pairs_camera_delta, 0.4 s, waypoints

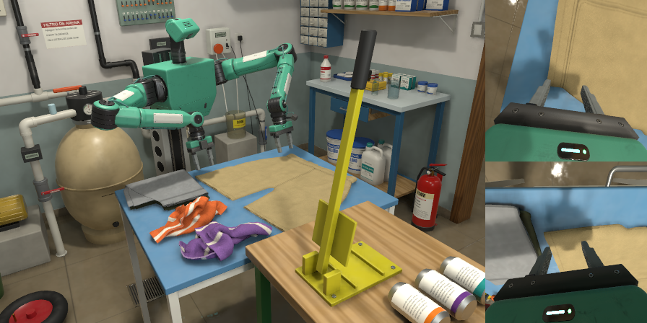R -169 16 1727, 21 95 21, 79 -29 54, 62. L 204 -65 1859, 22 95 21, -78 30 -55, 62. Base. Camera 1586, -5 -91 -41

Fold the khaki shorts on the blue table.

R: position x=+0 y=+0 z=+0 rotation rx=-0.3 ry=+0.0 rz=+0.1 | L: position x=+1 y=-1 z=+1 rotation rx=+0.0 ry=-0.1 rz=+0.1 grip=-3 | base forward=+0 left=+0 turn_left=+0.0
